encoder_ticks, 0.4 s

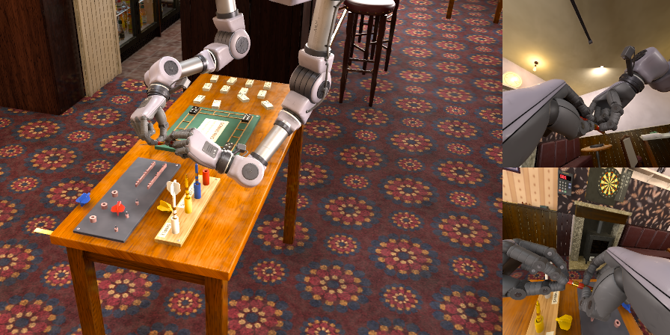R joints -13 -8 102 -151 45 167, 432 -24 188, 15 46 -87, 98 4 19, 0, tips 15 37 108, 21 54 110, 5 45 62, -12 43 56, -28 40 51. L joints -2 -5 56 -57 76 62, 411 19 208, 34 -91 -25, -40 10 -91, 0, tips 15 -39 124, 21 -51 125, 5 -54 125, -12 -43 56, -28 -40 51. Torso joints 657. Base. Camera 1235 1061 940, -63 -58 -52, -69 73 2
1898,1961,3211,325,2557,3951,0,15,37,108,21,54,110,5,45,62,-12,43,56,-28,40,51,2020,1989,2681,1399,2913,2756,0,15,-39,124,21,-51,125,5,-54,125,-12,-43,56,-28,-40,51,657,0,0,2048

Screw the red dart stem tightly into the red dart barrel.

1897,1960,3212,324,2558,3950,0,19,51,101,20,40,101,5,45,62,-12,43,56,-28,40,51,2208,2047,2465,1185,3208,2314,0,15,-49,120,21,-46,123,5,-49,122,-12,-43,56,-27,-40,51,657,0,0,2048
